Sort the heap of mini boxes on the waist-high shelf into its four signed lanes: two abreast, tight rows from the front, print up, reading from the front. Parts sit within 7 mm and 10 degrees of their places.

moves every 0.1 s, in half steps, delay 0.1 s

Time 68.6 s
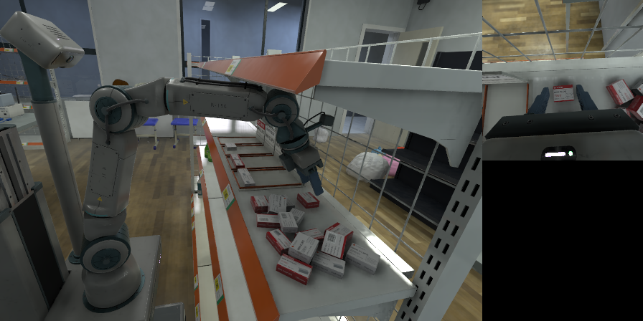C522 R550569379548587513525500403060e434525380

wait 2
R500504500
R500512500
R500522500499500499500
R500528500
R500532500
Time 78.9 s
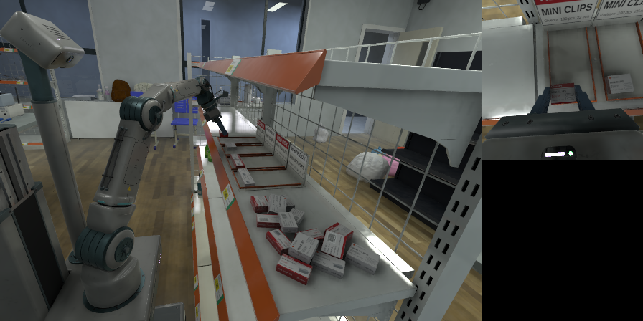C522 R487573510549586511521500402047e428537422

R500516500
R499512499
R497508500
R494504503
R497502503
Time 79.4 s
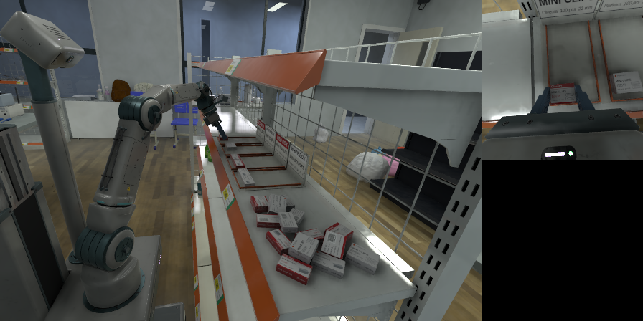C522 R486577510549586511521500402047e428536421

hold
R500500500
hold
R500500500500498500510
R500500500500498500505
hold
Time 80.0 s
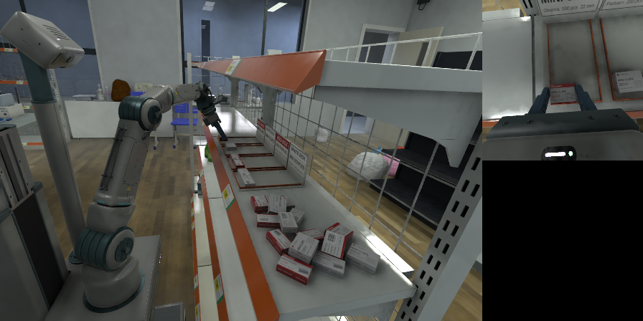C522 R486578510549586511522500402057e428536421

hold
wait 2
R501492499
R502482496
R503472486
R506468469
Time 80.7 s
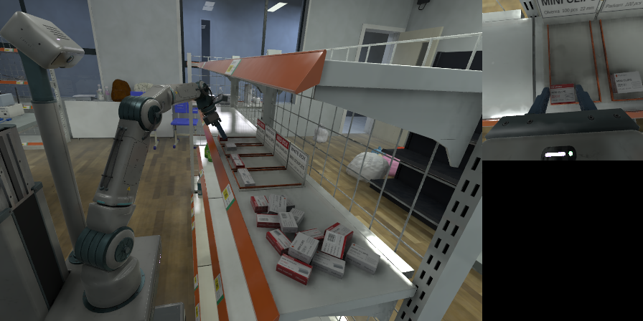C522 R486576510549586511522500402052e428536421

R515474438501502499500
R523486409
R529490383500500497500
R533492369
R533492363
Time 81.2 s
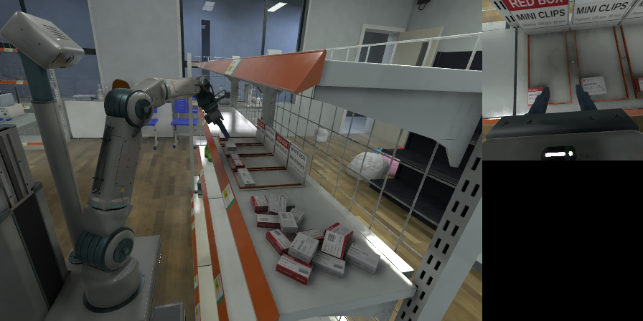C522 R490571492550586512521501402052e425529406

R533492361
R534492362
R534492362499502499500
R533492363
R533492363500500497500
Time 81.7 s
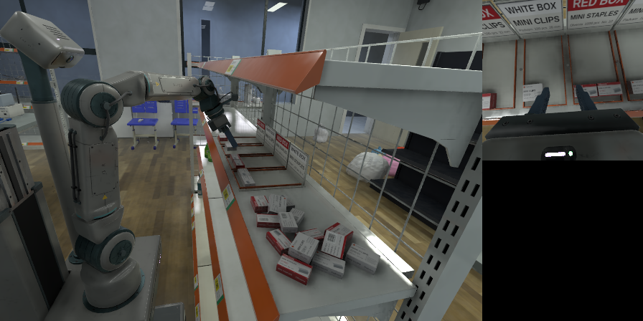C522 R499569457551585512521500402052e417523379

R534492362e466504421
R534492365e470506429
R534492365e472508436
R534492365e471510444
R534492362500502497500e473512448
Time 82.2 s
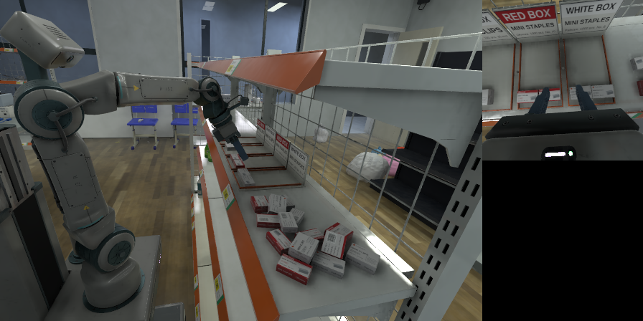C522 R507567422552585512522500402052e409524360

R534494362e477512453
R534492362e483512459
R535492364e489512466
R533492366e495510469
R531494371
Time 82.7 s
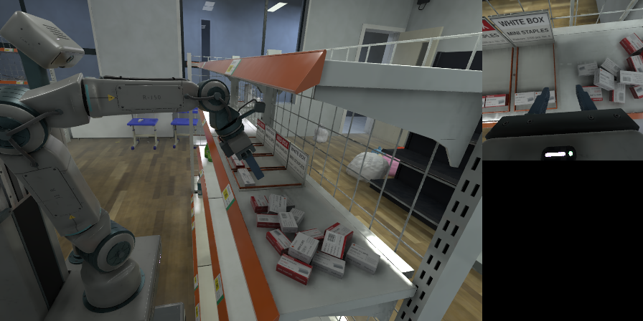C522 R516565387553584512521500402052e403527348

R526500389499500501500
R522508413498500504500
R514512445497500506500
R506512472497500506500
R502506490
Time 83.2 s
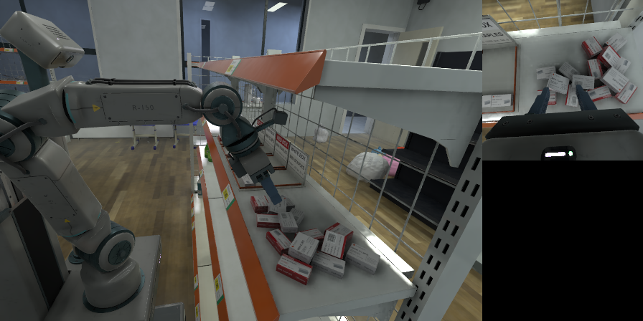C522 R522566360550586511522500402052e406528345

hold
hold
hold
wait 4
R502502496501494501500
R506502489503484503500
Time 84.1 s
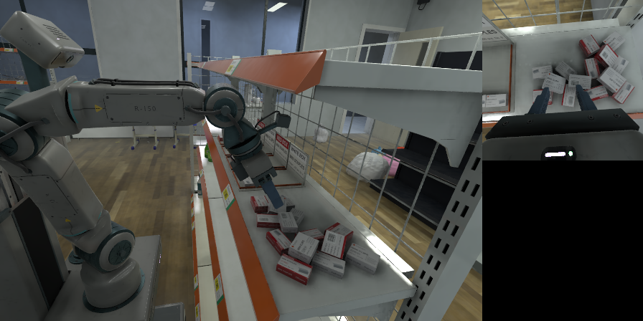C522 R522567360550586511522500402052e406528345

R513500471504462502500e530522441
R521498452509440497500e549544398
R533500424514422492500e574574357
R542502408516418488500e597598352
R543506409513436488500e594596385
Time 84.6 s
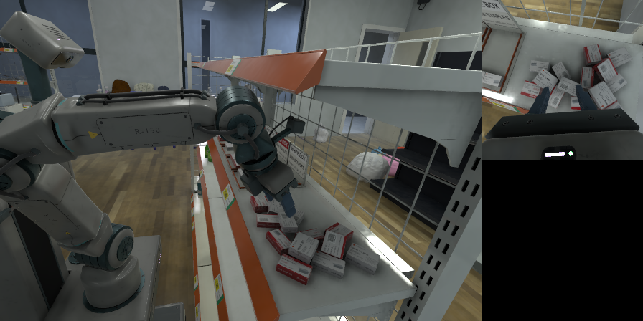C522 R527567348540583538564505423052e421542318

R536506424509458489500e575572431
R522500454504480493500
R512500472502492496500
R504498490
hold
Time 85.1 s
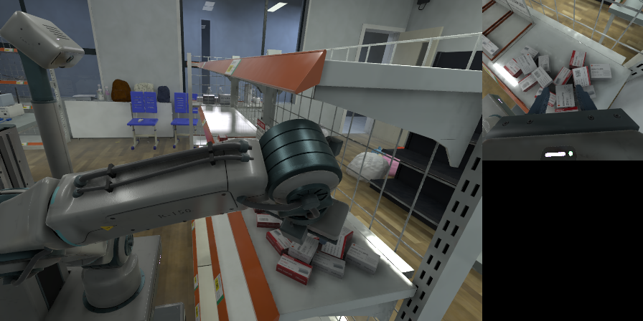C522 R534568333533578553582504444052e432552308

hold
hold
hold
hold
Re495480518
Re492462538
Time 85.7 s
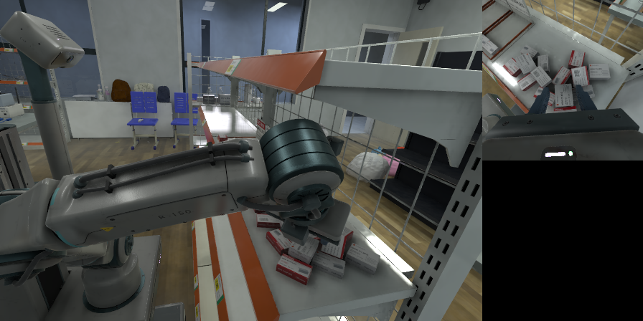C522 R534568333533578553582504444052e432551310

Re492452552
R500500500e496454554
Re499458554
Re504462554
Re507466554
